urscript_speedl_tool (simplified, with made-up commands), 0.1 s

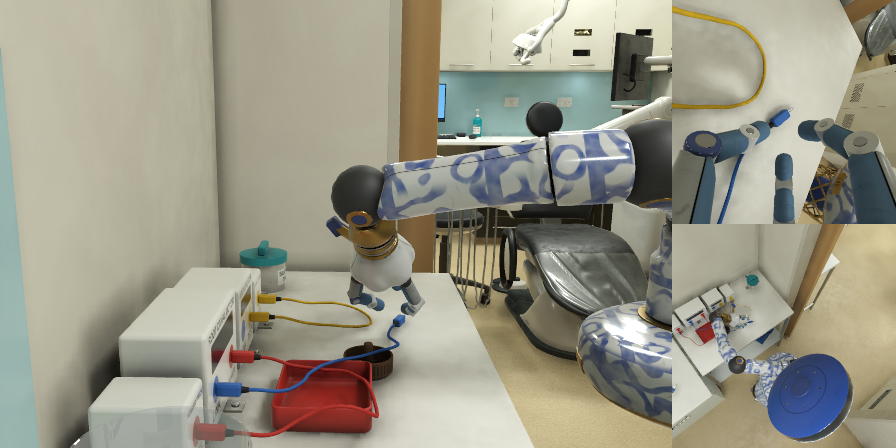R 87 312 959, 22 72 65, 94 -34 6, 31, tips 0 -24 147, 21 12 146, -20 12 147. Base. Camera 1269, 0 20 98, 100 0 0

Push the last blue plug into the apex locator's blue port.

speedl(in_tool([0.004, 0.010, 0.113, 0.00, 0.00, 0.00]), a=5)
rq_move(212)
set_thumb([0.000, 0.000, 0.000])
set_index([0.000, 0.000, 0.000])
set_middle([0.000, 0.000, 0.000])
set_base([0.000, 0.000, 0.00])
